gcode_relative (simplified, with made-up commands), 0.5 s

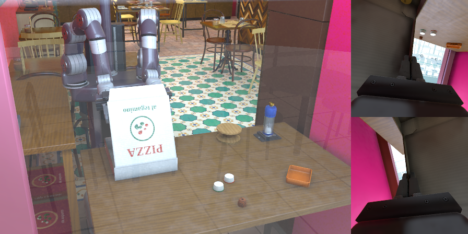R 509 -105 1026, 90 -10 -43, 14 99 6, 7. L 516 142 1028, 89 8 -44, -12 99 -7, 7. Base. Camera 1843 -316 1610, -86 32 -40, 34 94 1

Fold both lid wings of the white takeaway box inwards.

T1 G91 G1 X-40.7 Y0.8 Z-39.3 A0.7 B-4.9 C1.6 S6.9
T2 G91 G1 X-43.2 Y0.5 Z-39.1 A-0.7 B-5.1 C-1.5 S7.1
